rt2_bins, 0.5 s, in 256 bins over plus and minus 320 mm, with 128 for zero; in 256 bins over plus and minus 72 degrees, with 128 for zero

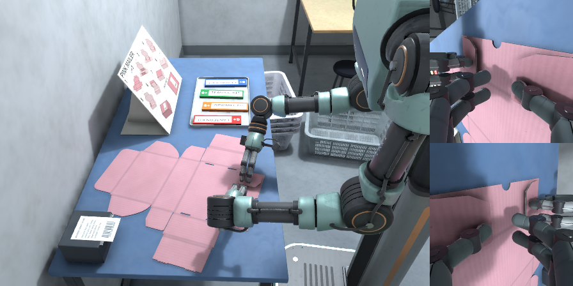R 366 -27 38, 11 74 -66, 10 66 75, 23, tips 0 -20 145, 12 20 147, -12 20 147. L 380 79 39, -10 -72 -69, 10 68 -72, 23, tips 0 20 145, 12 -20 146, -12 -20 146. Base. Camera 312 783 877, 14 -75 -65, -99 -17 -2

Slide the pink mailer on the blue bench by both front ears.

0 127 119 158 117 135 128 203 128 130 128 128 128 128 128 128 128 130 138 158 139 130 128 202 128 127 128 128 128 128 128 128 128 128 128 128
